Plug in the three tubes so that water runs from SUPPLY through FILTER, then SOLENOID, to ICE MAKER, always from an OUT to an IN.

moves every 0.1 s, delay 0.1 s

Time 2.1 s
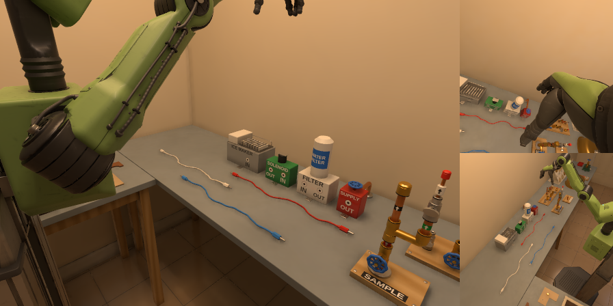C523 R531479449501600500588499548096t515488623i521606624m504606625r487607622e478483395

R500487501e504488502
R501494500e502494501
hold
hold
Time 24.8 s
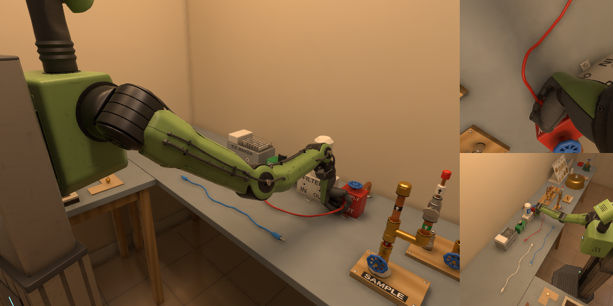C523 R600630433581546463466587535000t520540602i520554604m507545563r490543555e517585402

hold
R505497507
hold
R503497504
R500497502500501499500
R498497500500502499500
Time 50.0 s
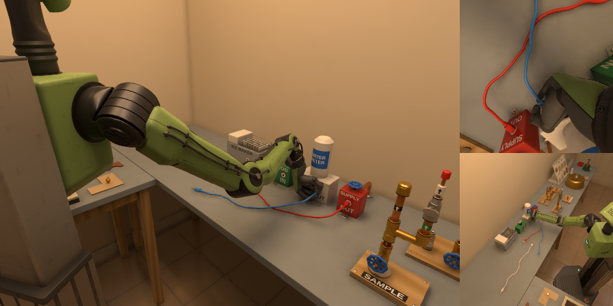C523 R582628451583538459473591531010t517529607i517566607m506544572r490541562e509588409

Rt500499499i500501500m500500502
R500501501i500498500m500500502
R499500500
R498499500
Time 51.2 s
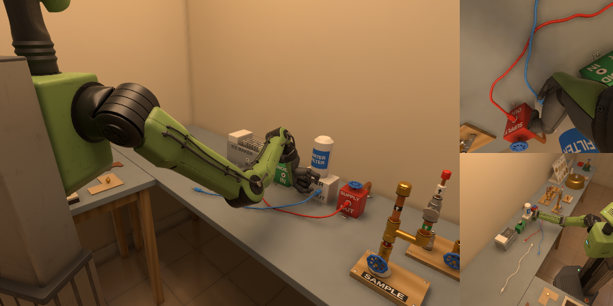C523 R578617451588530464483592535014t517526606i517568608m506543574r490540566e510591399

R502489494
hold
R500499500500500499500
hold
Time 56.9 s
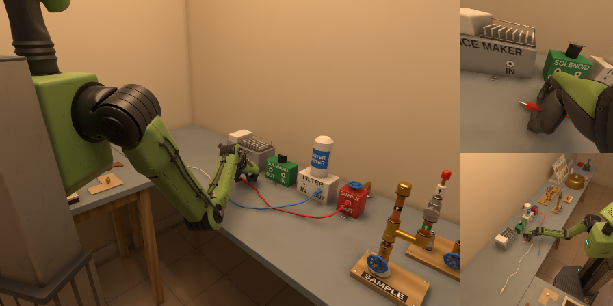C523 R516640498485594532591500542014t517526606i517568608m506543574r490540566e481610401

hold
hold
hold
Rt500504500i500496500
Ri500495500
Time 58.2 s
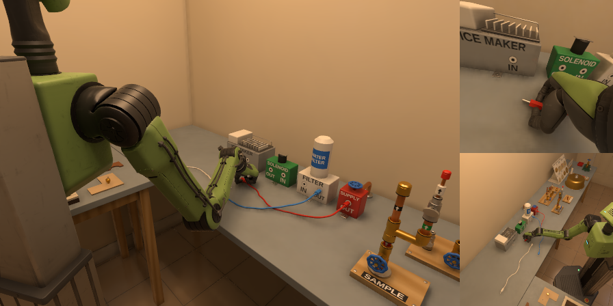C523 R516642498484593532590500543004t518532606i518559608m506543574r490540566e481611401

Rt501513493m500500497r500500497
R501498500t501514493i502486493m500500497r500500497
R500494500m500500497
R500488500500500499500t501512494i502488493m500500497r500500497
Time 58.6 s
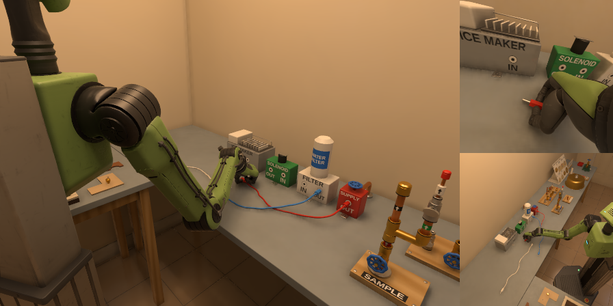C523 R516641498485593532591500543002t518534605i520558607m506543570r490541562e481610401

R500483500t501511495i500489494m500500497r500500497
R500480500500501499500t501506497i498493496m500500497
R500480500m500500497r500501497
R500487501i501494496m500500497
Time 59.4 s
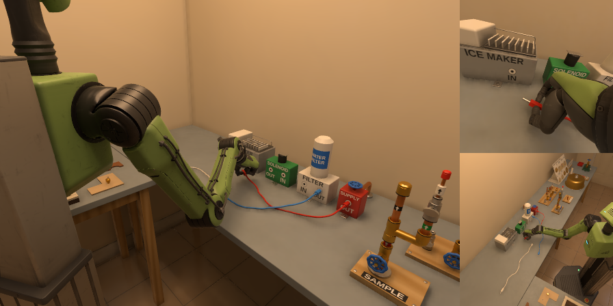C523 R516632498486594532591499542002t518534606i519558608m507544563r490542556e483609403

R501499498500501500500
R508497492498506502500
R516495486497513504500
R521496482497517505500
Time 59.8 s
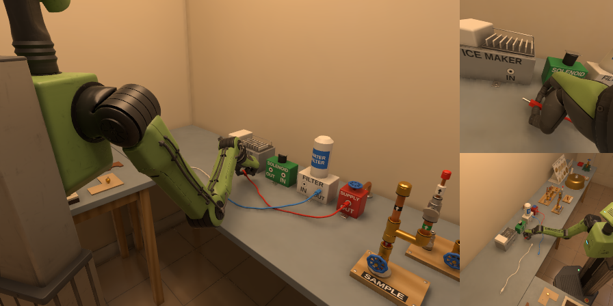C523 R518631496486594531593502536002t519534606i519558608m507544563r490542556e485608403

R522499480497518505500
R522500479497518505500t500507497i501492496m500501500r500501499
R522500480497518504500t500508496i501490495
R523499480497518503500t500505497i501493496
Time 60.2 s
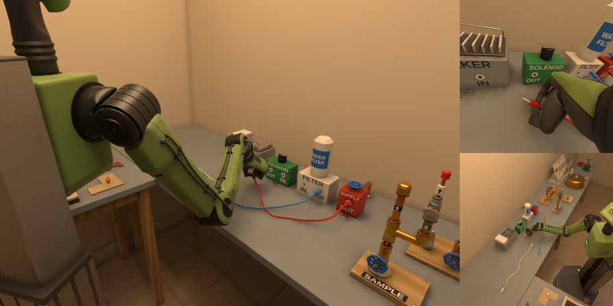C523 R526631489487594531599509514002t519534606i519558608m507545563r490543556e490606401

R523499479497518503500
R523499479497518502500
R522499480498518502500
R522498480498519501500
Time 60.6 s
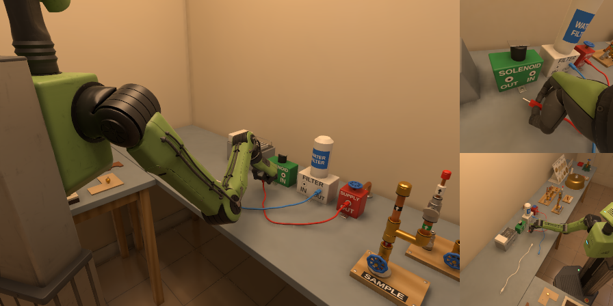C523 R537631479491595531598514484003t518534606i518558608m507545563r490543555e496603400

R522497479498519501500
R523497480499519500500
R523497480499518500500
R523497480499518500500
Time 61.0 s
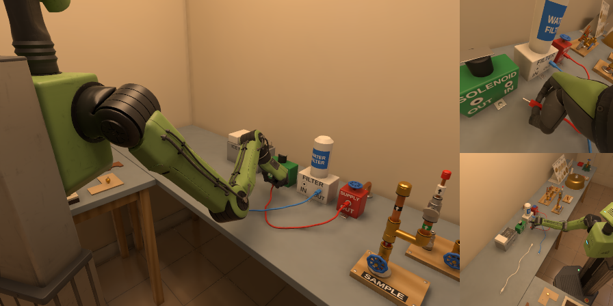C523 R546630471499595531590515458003t518534606i518558608m507545563r490543555e501600399

R523496481499519499500
R524497483499519499500
R525499486499517500500
R522502492499513501500
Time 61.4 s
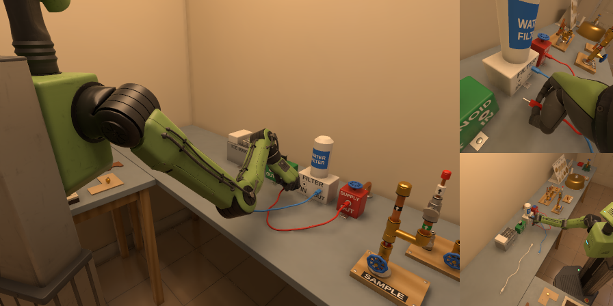C523 R557629464507595529575514435003t518534606i518558608m507545563r490543555e505595400

R517503498500508501500
R509503501
R503501500
hold
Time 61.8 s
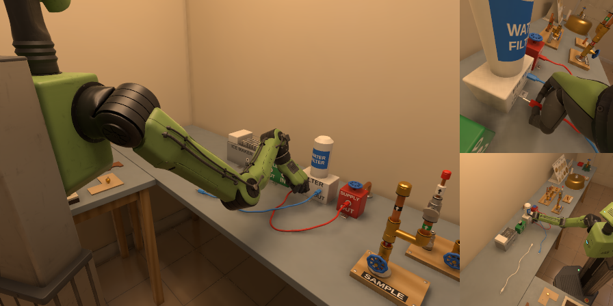C523 R563630463509596528568515428003t518534606i518558608m507545563r490543555e507593403

hold
R505500504500500500500
R509499507501500501500
R509499507
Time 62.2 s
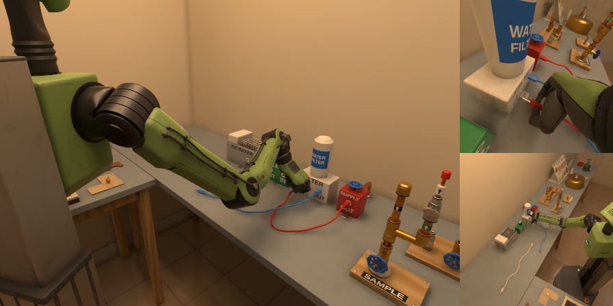C523 R565630464508595529568516428003t518534606i518558608m507545563r490543555e507592405

R505500505
R504500504501499500500
R503500503
R502499502
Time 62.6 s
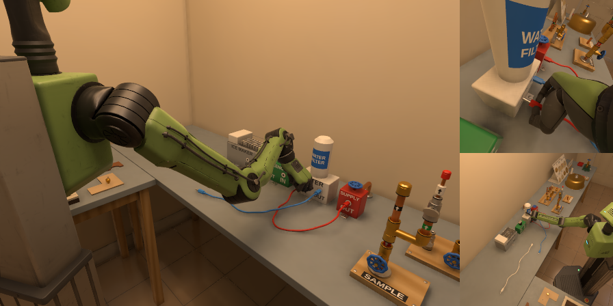C523 R566630466507595530568517429003t518534606i518558608m507545563r490543555e507591406

R502499502500500500500t500506497i502491495
Rt500508496i502490494
Rt500510495i502488493
Rt501512494i503486492
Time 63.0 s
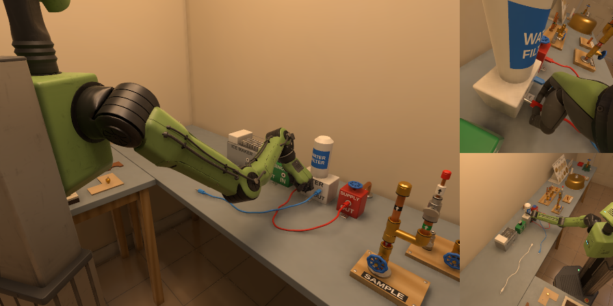C523 R567630466507595530568517429003t517534606i518558608m507545563r490543555e508591407

R501499501t502514493i503485491
R502499502t501509495i502489493
R502500502500500500500t501508496i502491495
Rt501509495i502489493
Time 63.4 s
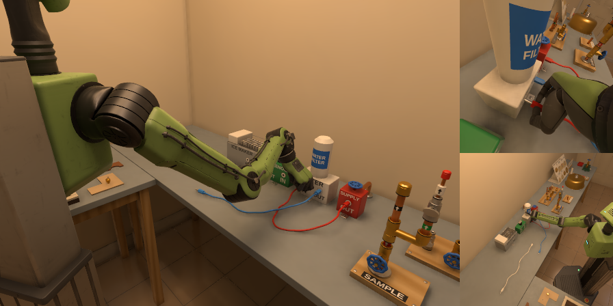C523 R567630466507595530568517429003t517534606i518558608m507545563r490543555e508590407

Rt502511494i503488492
Rt502512493i503487491
Rt502514492i503485490
Rt504523485i504478483m500500501r500500501
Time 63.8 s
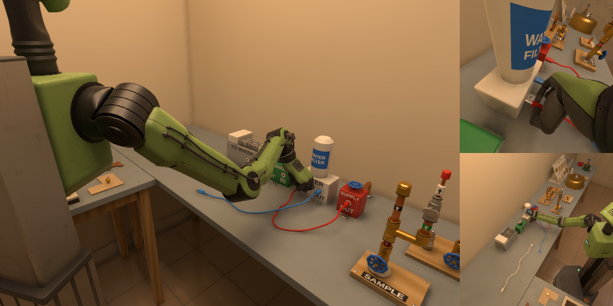C523 R567630466507595530568517429003t517534606i519558608m507545563r490543555e508590407

R500500500t506530477i507472475
Rt506531476i507472474
R501500501t506532474i507470473
R502499502500500501500t505529478i507472477m500500499r500500499
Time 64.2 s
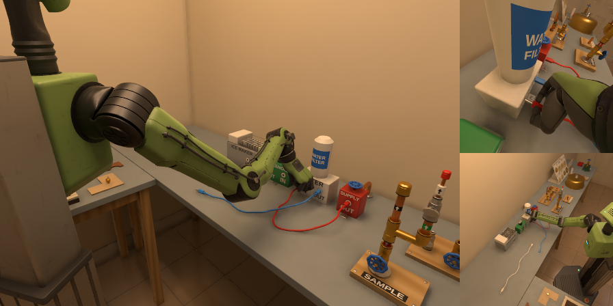C523 R567630466507595530568517429002t517535607i518558608m506545564r490543556e508590407

R502499504t504525482i506474481m500500498r500501498
R503499505501500500500t504523484i505475482
R504499505501500500500t505526480i507473478
R504499504t506529477i508471474r500499501
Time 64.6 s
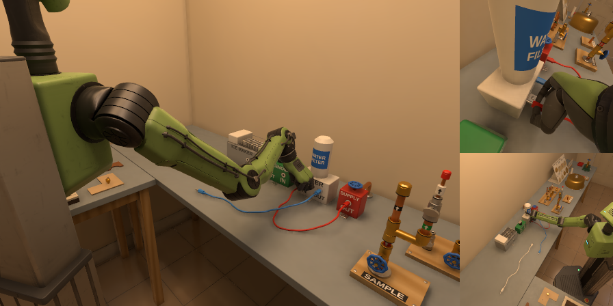C523 R568630468506595531568518429001t517535607i518558609m507545562r490544555e508589409

R503498504t506531474i508469471m500500501
R504499504501500500500
R505499505i509469470
hold
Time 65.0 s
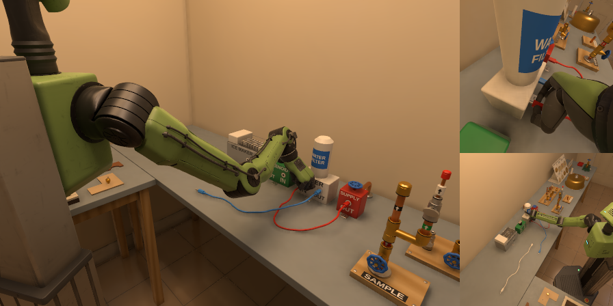C523 R569630469506595532568519429001t516537606i518560609m506545562r490543556e508589410

R502499501500500500500
R502499501t507528476i509467469
hold
hold
R501499500
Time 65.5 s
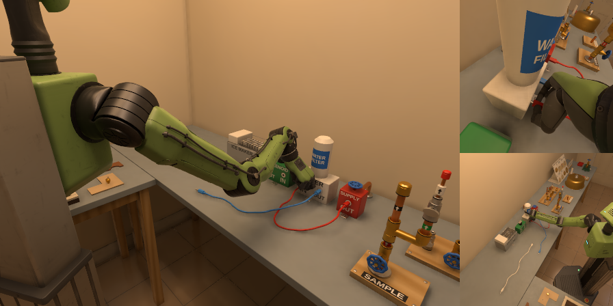C523 R569630469506595531568519429000t516537606i518560609m506545563r490543556e508588410

R500499499
hold
R499499498
hold
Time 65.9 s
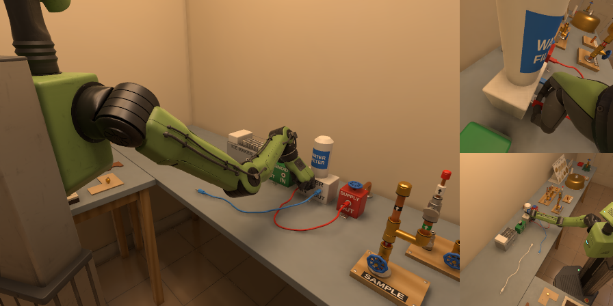C523 R569630469506595531568519429000t517537606i518560609m506545563r490543556e508589410

R499499498
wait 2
Rt506527480i509468471
Rt503514491i504481488
Rt500499500i500499500
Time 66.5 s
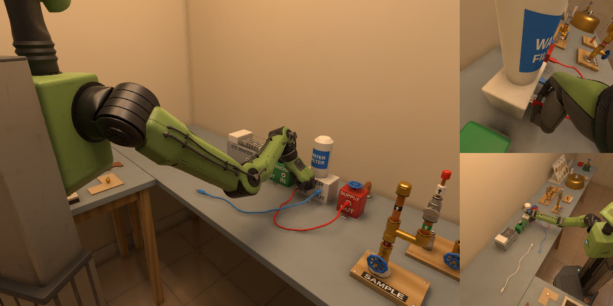C523 R569630469506595531568519429001t517537606i518560609m506545563r490543556e508589410

Rt500499500i500502500
R499499499500500500500t500498500i500504500
Rt500497499i500505499
Rt500491500i499508499m500499503r500499503
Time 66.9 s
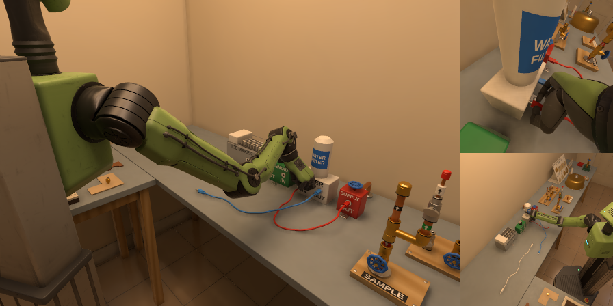C523 R569629468506595531568519429004t517535606i518562609m506545563r490543556e508589409

Rt500492501i499505499m500498507r500499505
Rt500494500m500498507r500499505
Rt500498500m500499507r500499506
Rm500500505r500499505
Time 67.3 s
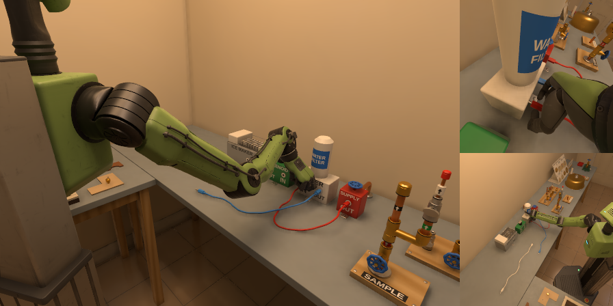C523 R569629468506595531568519429014t517526606i517568608m506543570r490542561e508589409

Rr500499504
R500499499
R499496498m500500501
R498493497499500499500r500500501
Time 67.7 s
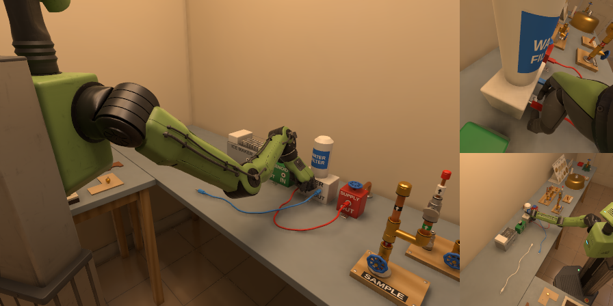C523 R569629468506595531568518429014t517526606i517568608m506543574r490541565e508589409

R497488495499501499500
R494484493498501498500
R490481490
R486479488498500497500
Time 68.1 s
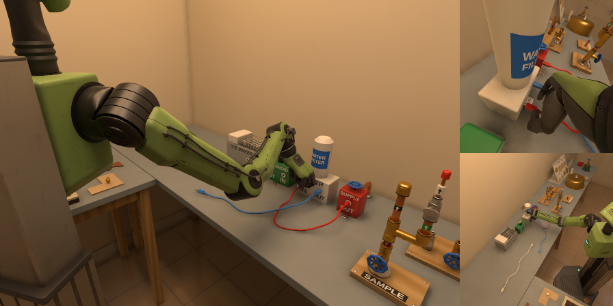C523 R566623465509595529568516428014t517526606i517568608m506543574r490541566e509589406

R485480488498500497500
R486484490
R490490493499500499500
hold
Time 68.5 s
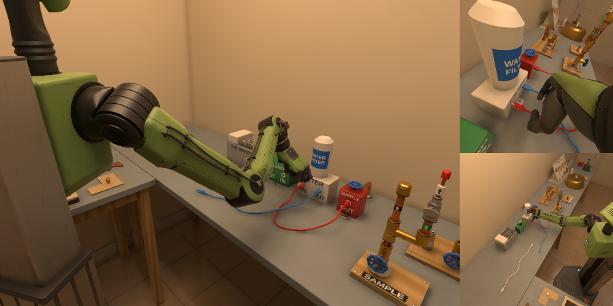C523 R561616461512595527568512428014t517526606i517568608m506543574r490541566e509591402

hold
hold
R500502501501501500500t500501500i500499499
R504511503504502499500t500502500i500497499
